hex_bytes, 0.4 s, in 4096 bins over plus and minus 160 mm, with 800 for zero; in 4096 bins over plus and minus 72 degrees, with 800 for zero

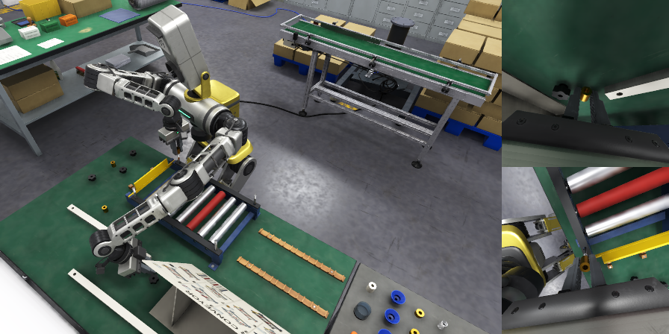R -251 842 913, 0 100 0, -66 0 -76, 16. L -283 980 486, 48 87 10, -20 0 98, 19. Base. Camera 997, 3 71 70, 100 -5 0

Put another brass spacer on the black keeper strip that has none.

7FE800860800800800FFC7FD7FA807800800800FFF800800800
